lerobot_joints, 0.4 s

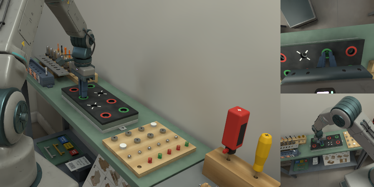R joints -39 43 -11 94 11 44 36, 531 289 62, 0 0 -100, 23 97 0, 11. Torso joints 530. Base. Camera -146 -526 552, 72 56 -42, 64 -77 6
{"j1.pos": -39.3, "j2.pos": 43.3, "j3.pos": -11.3, "j4.pos": 94.0, "j5.pos": 11.4, "j6.pos": 44.0, "j7.pos": 36.3, "grip.pos": 10, "t1.pos": 530.4, "forward.pos": 0.0, "left.pos": 0.0, "turn_left.pos": 0.0}

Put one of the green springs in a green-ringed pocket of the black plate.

{"j1.pos": -38.9, "j2.pos": 43.2, "j3.pos": -11.2, "j4.pos": 94.2, "j5.pos": 11.5, "j6.pos": 43.8, "j7.pos": 35.9, "grip.pos": 6, "t1.pos": 530.4, "forward.pos": 0.0, "left.pos": 0.0, "turn_left.pos": 0.0}
